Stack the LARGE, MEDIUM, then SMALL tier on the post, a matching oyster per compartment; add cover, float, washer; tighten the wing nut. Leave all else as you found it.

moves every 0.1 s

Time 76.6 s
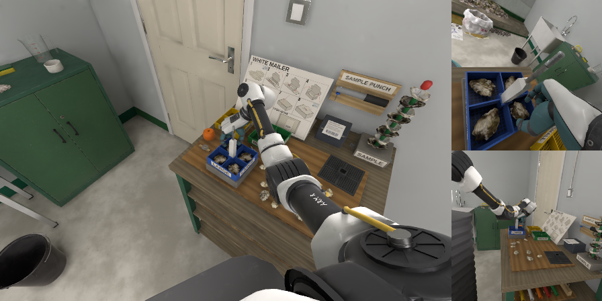C549 R505649390502600501401502489026t515518624i515573625m507545563r490543556l478542551e537605317 E476549

R499487500m500498508r500498507l500498504
Rt500501500m499500506l501499506
Rm499500504r500500503
Rr500500502l501500504
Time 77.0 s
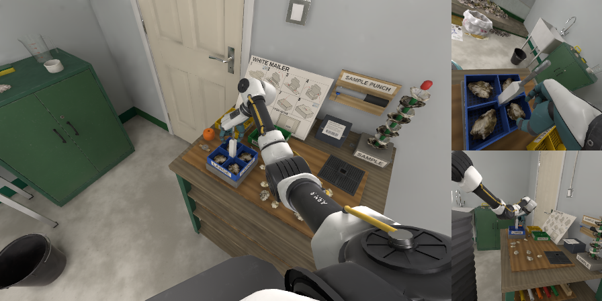C549 R505645390501600500401502489025t515519624i515574625m506543573r490541563l479539557e537604318 E476549

Rr500500502l500500502
Rm500500501
hold
Rr500499501
hold
Rt500497501i500504501m500500504
Rt500488502i501514502m499504521
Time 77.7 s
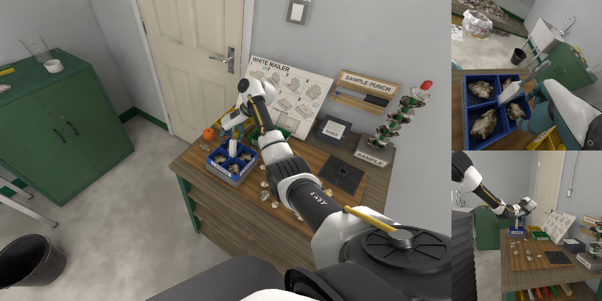C549 R505645390501600500401502489027t515517625i516577626m506543576r490540566l479539559e537604318 E476549

Rt500477501i504521501m499525543
Rt500474498i504524498m499549544
Rt500480497i503517497m501558529
Ri505510497
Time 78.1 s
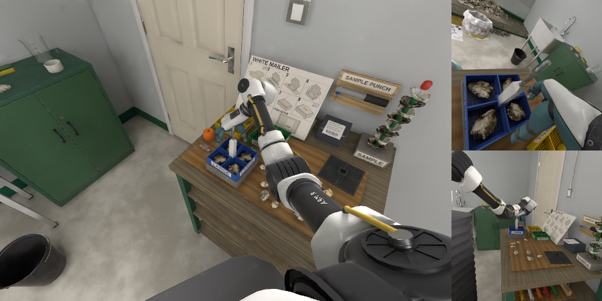C549 R505645390501600500401502489094t515490624i520603625m505594626r490540566l479539559e537604318 E476549

Ri504504499m501520501
hold
R501498499500501500500
R509496503500509500500
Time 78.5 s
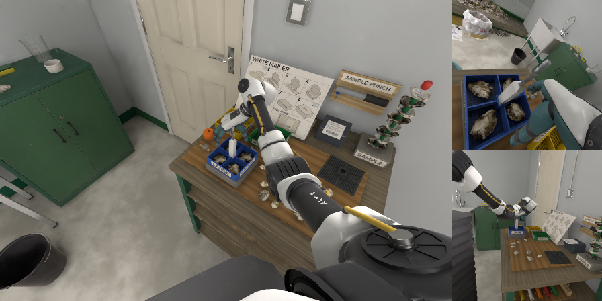C549 R505645390501600500401501489096t515488623i523606624m506606626r490540566l479539559e537604318 E476549

R518494507500518500500
R525493509500526501500
R526494508500531502500
R525495507501534502500
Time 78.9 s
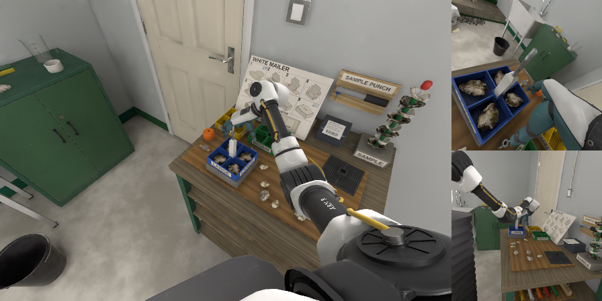C549 R513644394500600500402500519096t515488623i523606624m506606626r490540566l479539559e546608314 E476549

R523497507501535502500
R521498506501534502500
R519499505501534502500
R519499504502534501500
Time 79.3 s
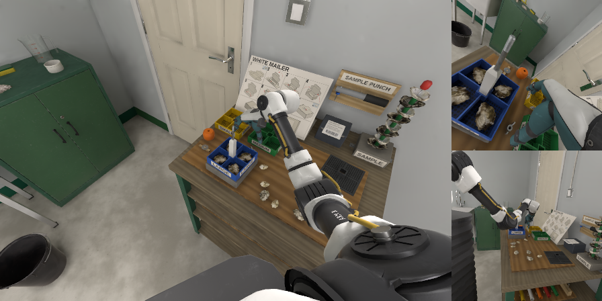C549 R521643397498600501420497560096t515488623i523606624m506606626r490540566l479539559e555613307 E476549

R518500504502534500500
R518500504501534500500
R517501503500534500500
R518502503500535500500
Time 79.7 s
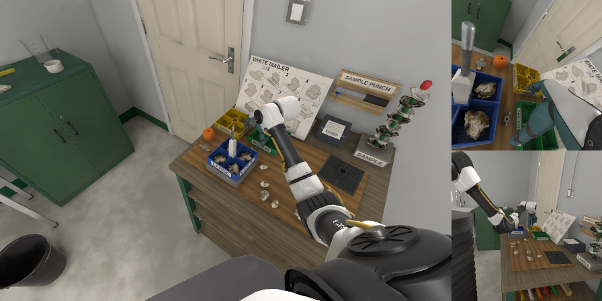C549 R530644399498600504460496591096t515488623i523606624m506606626r490540566l479539559e557618301 E476549

R519503503500535500500
R519504503499534499500
R519504502499534499500
R519505502498535499500
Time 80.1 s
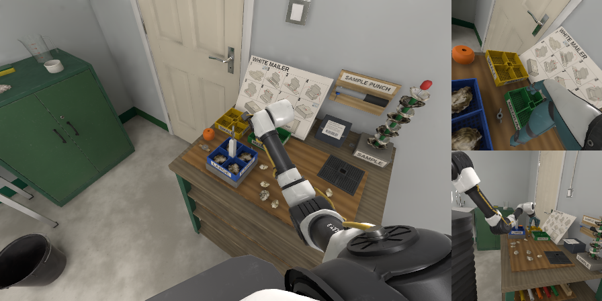C549 R537646400500600503504497600096t515488623i523606624m506606626r490540566l479539559e552620299 E476549

R520506502498535500500
R522508502498535500500
R524509502499534500500
R525511501499530500500
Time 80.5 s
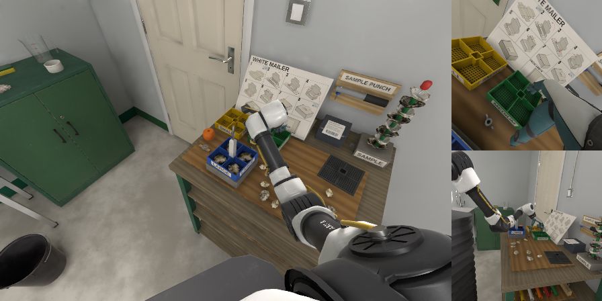C549 R546650401500600501547499588096t515488623i523606624m506606626r490540566l479539559e547620301 E476549

R523510500499525500500
R516506499499516500500
hold
hold
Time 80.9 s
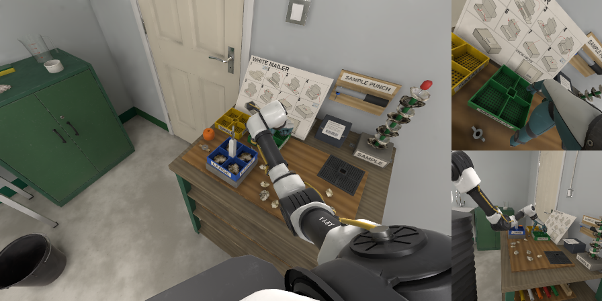C549 R551652402500600500563501578096t515488623i523606624m506606626r490540566l479539559e546618303 E476549

hold
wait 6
R499499499t500503501i500498501m500499500
R499506499t500510501i500492501m500495499
R499513500
